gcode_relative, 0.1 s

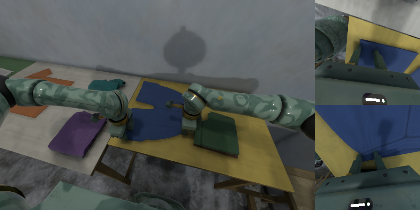R 451 -51 795, 0 0 -100, 100 2 0, 35. L 373 197 794, 0 0 -100, 100 3 0, 37. Base. Camera 185 16 1263, 62 14 -77, 21 -98 0

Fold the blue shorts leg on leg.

T1 G91 G1 X0.0 Y0.1 Z0.0 A-0.3 B0.2 C0.0 S35.0
T2 G91 G1 X0.0 Y0.0 Z0.0 A0.0 B0.0 C0.0 S35.0
